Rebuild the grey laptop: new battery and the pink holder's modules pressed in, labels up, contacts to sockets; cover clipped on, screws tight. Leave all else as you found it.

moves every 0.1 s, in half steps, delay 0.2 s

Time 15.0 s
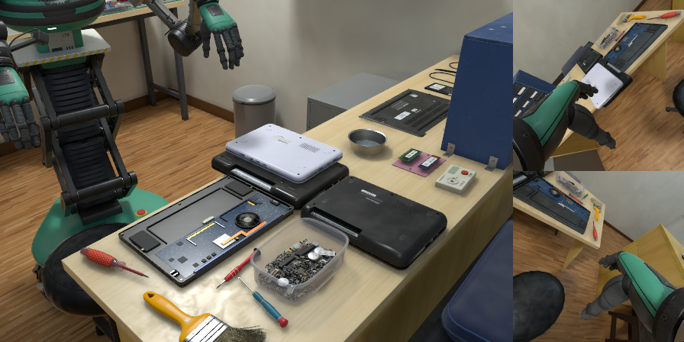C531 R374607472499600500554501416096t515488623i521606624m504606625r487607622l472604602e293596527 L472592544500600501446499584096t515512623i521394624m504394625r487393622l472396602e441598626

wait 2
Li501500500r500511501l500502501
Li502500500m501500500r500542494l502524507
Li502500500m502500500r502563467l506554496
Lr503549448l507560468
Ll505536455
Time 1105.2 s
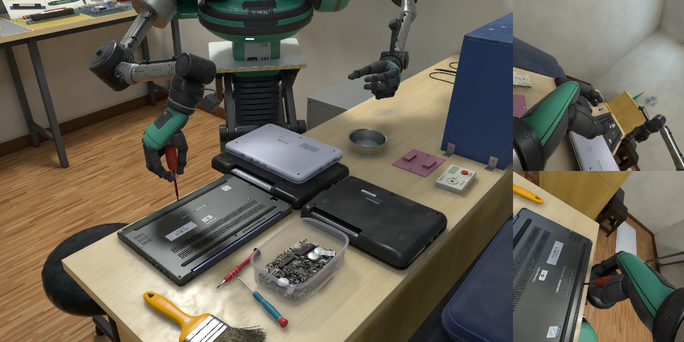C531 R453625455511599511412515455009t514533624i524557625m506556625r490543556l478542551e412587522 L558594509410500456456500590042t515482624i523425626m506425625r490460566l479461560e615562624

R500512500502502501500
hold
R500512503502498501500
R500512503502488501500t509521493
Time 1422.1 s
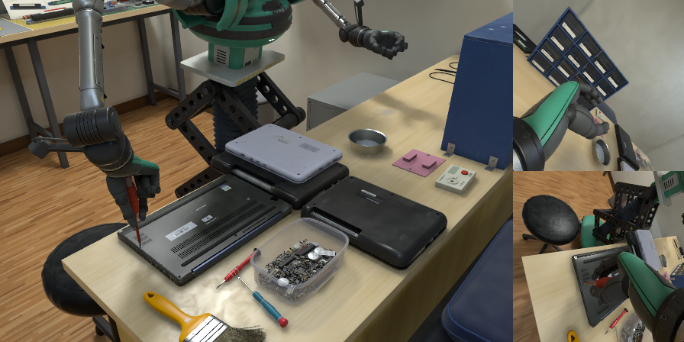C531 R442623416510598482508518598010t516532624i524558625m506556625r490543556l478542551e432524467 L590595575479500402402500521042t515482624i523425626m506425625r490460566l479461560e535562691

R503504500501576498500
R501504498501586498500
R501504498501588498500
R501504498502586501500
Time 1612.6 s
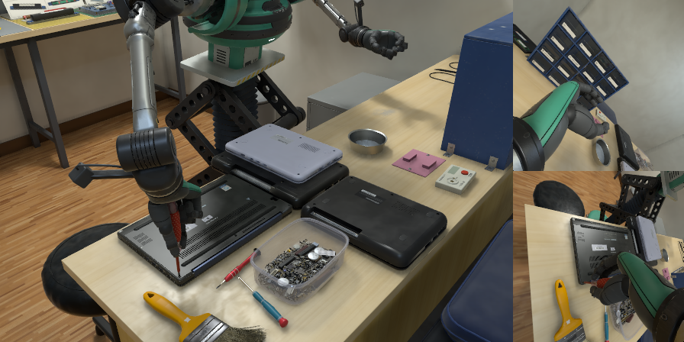C531 R463624396511597479498521598010t515533624i524558625m506556624r490544556l478542551e453537455 L590595575479500402402500521042t515482624i523425626m506425625r490460566l479461560e535562691

hold
R497504500502508501500
R498506499502524501500
R500504500502540501500
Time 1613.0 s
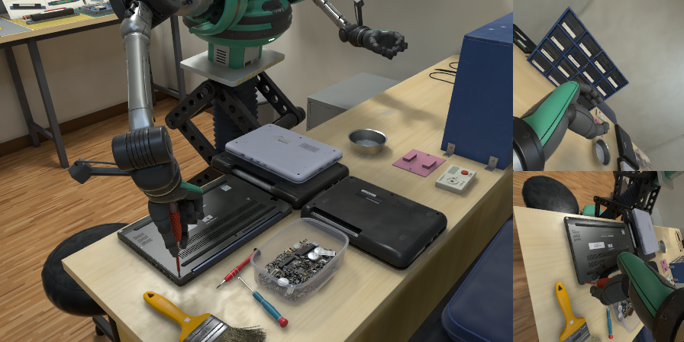C531 R463624396510597478504521598010t515533624i524558625m506556624r490544556l478542551e452537456 L590595575479500402402500521042t515482624i523425626m506425625r490460566l479461560e535562691

R500504500500556500500
R501504498500570500500
R503504497502582501500
R505504497502588501500
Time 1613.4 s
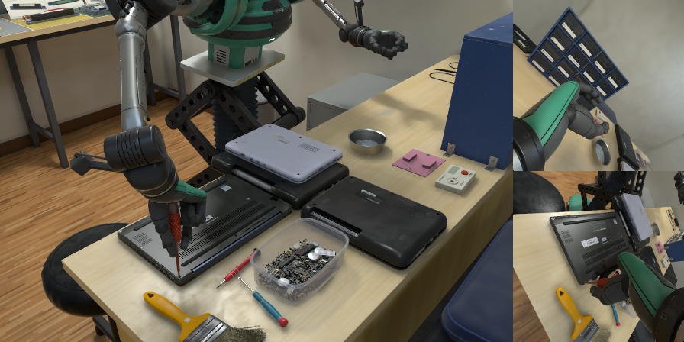C531 R463624396504597477529521593010t515533624i524558625m506556624r490544556l478542551e449537456 L590595575479500402402500521042t515482624i523425626m506425625r490460566l479461560e535562691

R504506498500588500500
R503506497500580500500
R501504498501568498500
R501504498500546500500t503516495i497490496m500496499
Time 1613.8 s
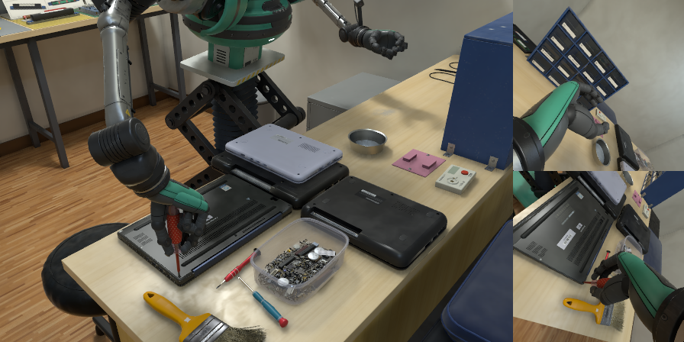C531 R464624395489597479577522560010t516533624i524558625m506556624r490544556l478542551e442532459 L590594575478500402402500522042t515482624i523425626m506425625r490460566l479461560e535562691

R500504500500522500500
R500504500
hold
hold
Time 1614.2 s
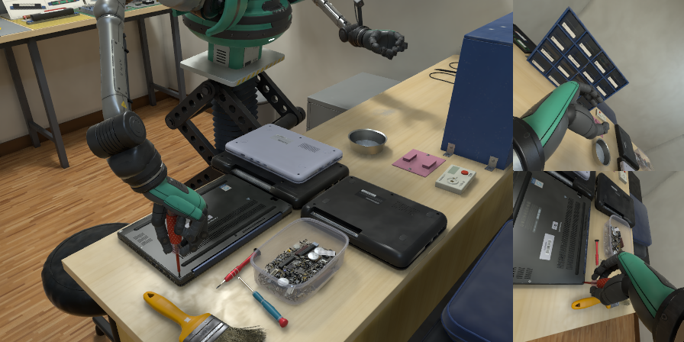C531 R464624395482597484593522530010t516532624i523558625m506556625r490544556l478542551e441527461 L590595575479500402402500521042t515482624i523425626m506425625r490460566l479461560e535562691

R498504499500508500500
R498506499500524500500
R500506497500540500500
R498504496500554500500
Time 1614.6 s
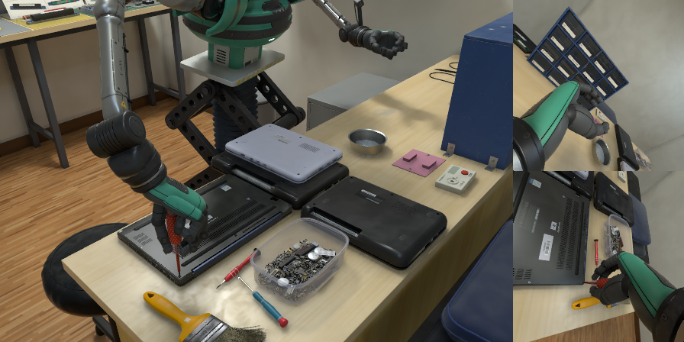C531 R464624395482597484594522528010t516532624i523558625m506556625r490544556l478542551e441527461 L590594575479500402402500521042t515482624i523425626m506425625r490460566l479461560e535562691

R499506494500570500500
R498506493500582500500
R497504495502588501500
R497504495502588501500
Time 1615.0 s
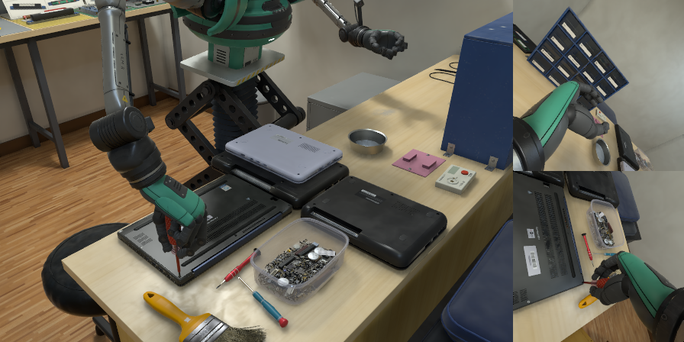C531 R464624394478597492597522491010t516532624i523558625m506556625r490544556l478542551e442521463 L590594575479500402402500521042t515482624i523425626m506425625r490460566l479461560e535562691

R497506495500580500500
R495506496500568500500t501517495i499491497
R496504499500546500500
R498506499500522500500
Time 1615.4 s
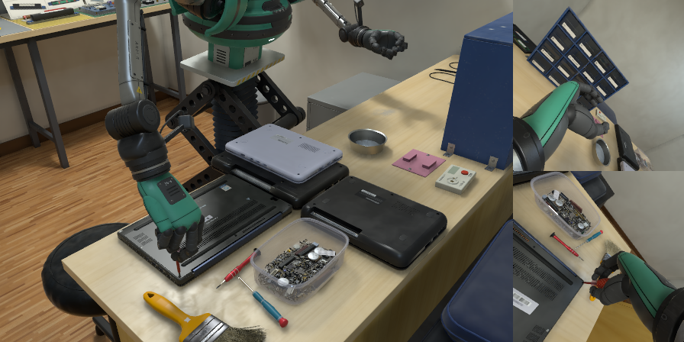C531 R464624394477597507574522437010t516532624i523558625m506555625r490544556l478542551e450514464 L590595575479500402402500521042t515482624i523425626m506425625r490460566l479461560e535562691

hold
hold
R499494502
R499482502500492500500
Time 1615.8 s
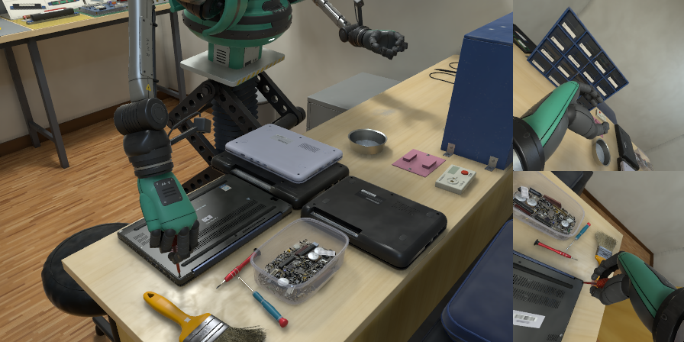C531 R463624393479597511559522423010t516532624i524558625m506556625r490544556l478542551e455511464 L590594575479500402402500521042t515482624i523425626m506425625r490460566l479461560e535562691

R502482501498454499500
R505492504498414499500
R502500507497392500500
R501500506497388500500
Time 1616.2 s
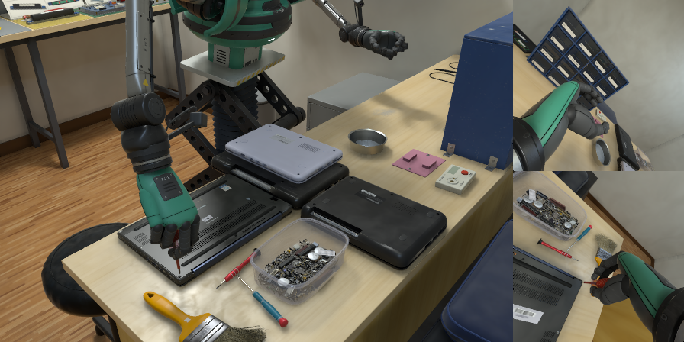C531 R464621394478597508569522431010t516533624i524558625m506556625r490544556l478542551e451511465 L590595575479500402402500521042t515482624i523425626m506425625r490460566l479461560e535562691

R501500506500388500500
R501498506500388500500
R498498506500388500500
R493500505500388500500e512560479
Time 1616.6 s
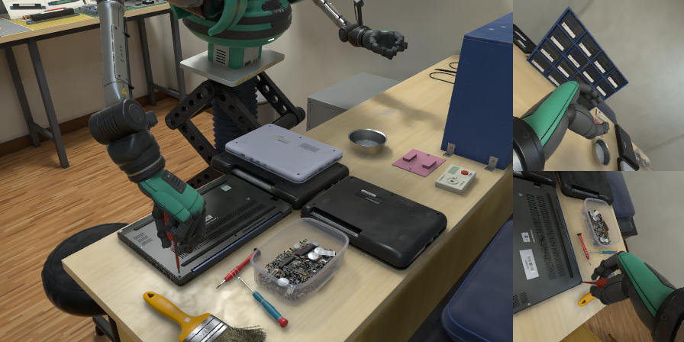C531 R464621394479597489598522501010t516533624i524558625m506556625r490544556l478542551e441521463 L590594575478500402402500522042t515482624i523425626m506425625r490460566l479461560e535562691

R492500504500390500500
R493500505502390501500
R493500502502390501500
R495500503502388501500
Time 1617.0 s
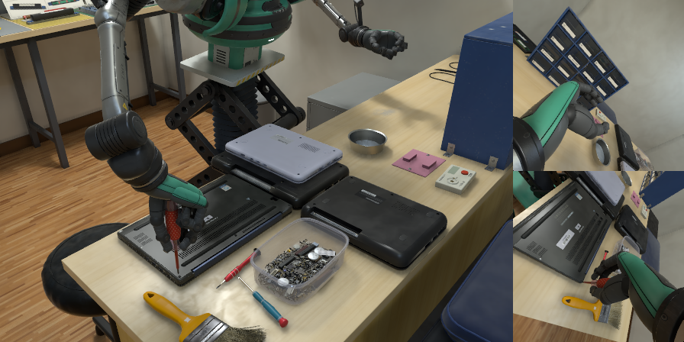C531 R464621395494597477566522572010t516533624i524558625m506556625r490544556l478542551e443533459 L590595575479500402402500521042t515482624i523425626m506425625r490460566l479461560e535562691

R496500502500388500500
R497500500499388502500
R497500500499388502500
R497500497499388502500
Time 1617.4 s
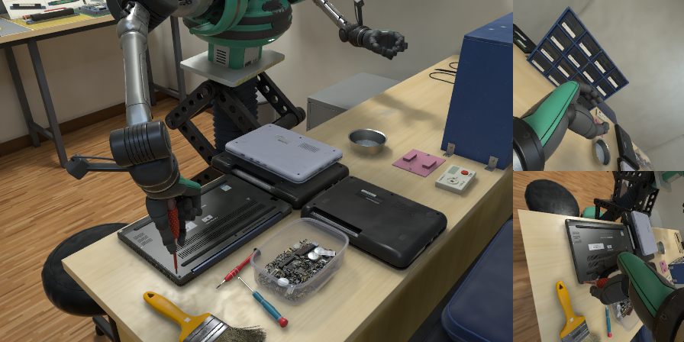C531 R463621395512597480493521598010t516533624i524558625m506556625r490544556l478542551e451537456 L590595575479500402402500521042t515482624i523425626m506425625r490460566l479461560e535562691

R497498497500390503500
R498498496500390503500e496460512
R498498496499388502500
R500500497499388502500
